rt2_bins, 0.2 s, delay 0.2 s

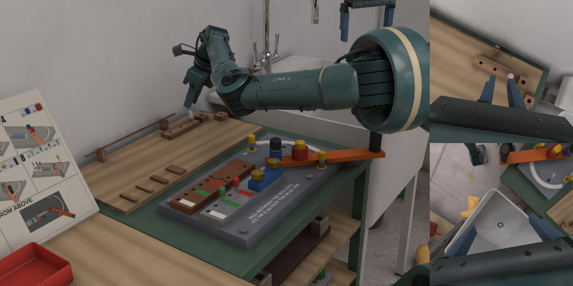R 481 1 264, 0 0 -100, 0 100 0, 110. L 659 437 80, 31 30 -90, 76 -65 4, 25. Base. Camera -681 700 581, 88 -21 -42, -26 -97 -5

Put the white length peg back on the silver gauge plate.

0 128 128 128 128 128 128 0 133 129 125 130 129 124 196 128 128 128
